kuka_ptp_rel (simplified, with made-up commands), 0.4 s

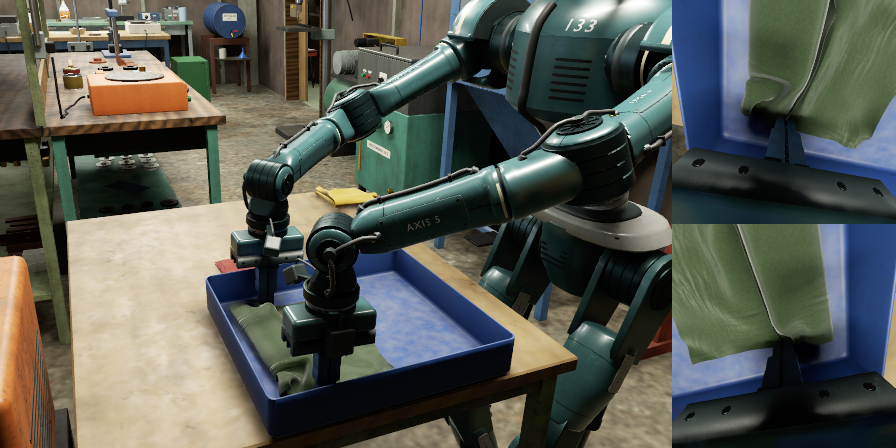R joints 63 11 -72 52 59 -80 -48, 580 -100 19, 6 0 -100, 100 -5 6, 2. L joints 76 17 -102 49 88 -66 -60, 597 163 19, 5 0 -100, -100 8 -5, 2. Torso joints 438. Base. Camera 891 757 518, -43 -83 -37, -89 45 2

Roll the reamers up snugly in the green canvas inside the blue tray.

R: PTP_REL {A1 0.45, A2 -0.98, A3 0.11, A4 -2.37, A5 -0.39, A6 1.13, A7 -0.94}
R: GRIP(2.9)
L: PTP_REL {A1 -0.34, A2 -1.12, A3 0.53, A4 -2.56, A5 -0.13, A6 0.84, A7 -1.50}
L: GRIP(2.9)
